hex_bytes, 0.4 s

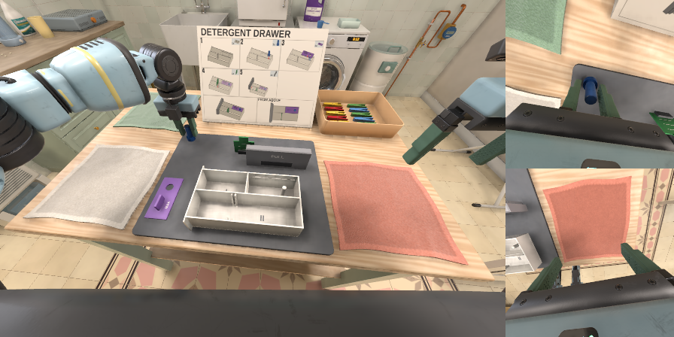R 334 214 196, -1 100 0, 100 1 0, 110. L -214 366 446, 1 100 1, 99 -1 -10, 32. Base. Head 0 52. Camera 406, 0 78 62, 100 0 0

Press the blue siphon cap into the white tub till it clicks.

8008008008008008000007FD80B817800800800FFF800800800800800
